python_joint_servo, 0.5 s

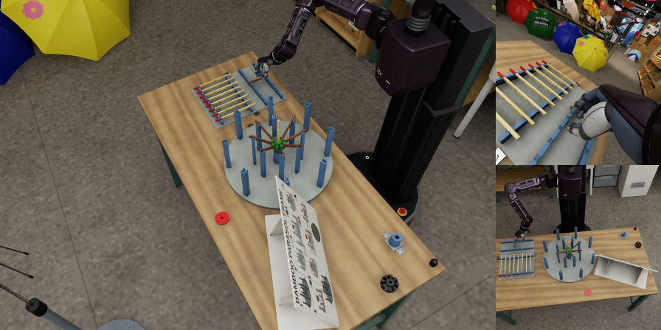R joints 101 69 -129 113 38 -70 138, 477 -376 105, 27 11 -96, 35 -94 0, 14, tips 13 26 104, 20 53 106, 6 53 106, -8 34 55, -18 33 50. Torso joints 660. Base. Camera 889 922 1310, -14 -57 -81, -95 31 -6
arm.servo_j([1.755, 1.212, -2.259, 1.965, 0.664, -1.219, 2.406])
arm.gripper.move(0.014)
arm.move_thumb(0.013, 0.026, 0.104)
arm.move_index(0.020, 0.053, 0.106)
arm.move_middle(0.006, 0.053, 0.106)
arm.move_ring(-0.008, 0.034, 0.055)
arm.move_little(-0.018, 0.033, 0.050)
torso.move(0.660)
base.move(0.000, 0.000, 0.000)

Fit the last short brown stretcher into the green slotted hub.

arm.servo_j([1.480, 1.299, -2.094, 1.768, 0.569, -1.083, 2.465])
arm.move_thumb(0.013, 0.025, 0.105)
arm.move_middle(0.006, 0.052, 0.106)
arm.move_little(-0.017, 0.033, 0.050)
torso.move(0.663)
